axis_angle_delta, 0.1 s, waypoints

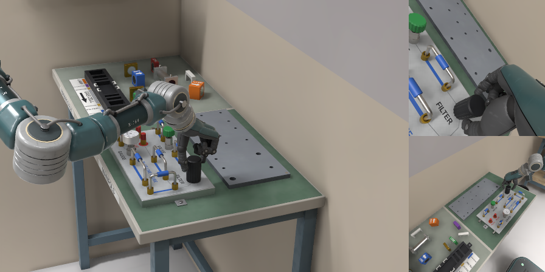R 540 -285 59, -1 -1 -100, 91 41 -2, 27, tips 16 17 124, 16 76 126, 6 43 72, -10 40 64, -22 40 55. Base. Camera 8 -1581 840, 35 82 -45, 92 -38 2

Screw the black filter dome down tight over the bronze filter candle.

position: 0.0 0.0 0.0; rotation: 0.02 0.00 1.00 31.5; gripper: 2.7; thumb: 0.0 0.0 0.0; index: 0.0 0.0 0.0; middle: 0.0 0.0 0.1; ring: 0.0 0.0 0.1; little: 0.0 0.0 0.2
base: 0.0 0.0 0.0
